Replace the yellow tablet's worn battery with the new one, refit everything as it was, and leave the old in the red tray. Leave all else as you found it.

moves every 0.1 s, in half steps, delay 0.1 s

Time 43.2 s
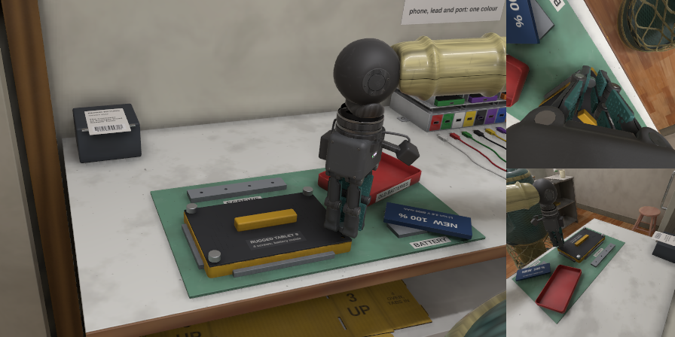C528 R543614423500600500445500416013e662552428

R491474510500532500500e492486498
R475472525500538500500e478484503
R458478545500538500500e459482510
R444486562500538500500e445484514
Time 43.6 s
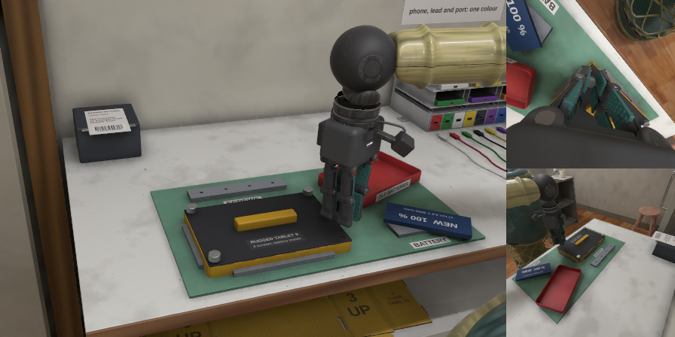C528 R539609427500600500427500431013e657548428

R436496568500538500500e436488517
R435500571502538501500e434490516
R434500573502538501500e432492516
R435500571502538501500e430496515
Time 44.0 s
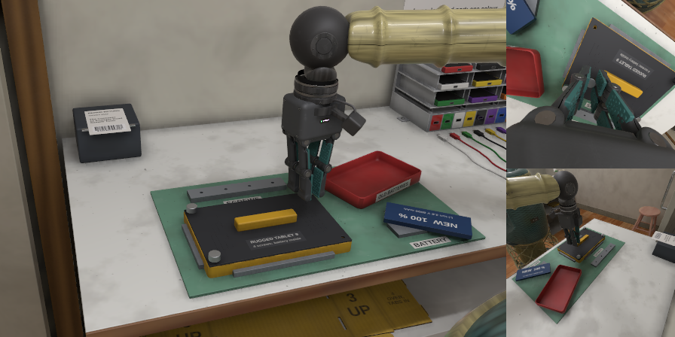C528 R526608442501600499410500456013e642546432

R435502571504538501500e431496513
R439504566504538501500e434496510
R447506559502538501500e441500508
R460516546502538501500
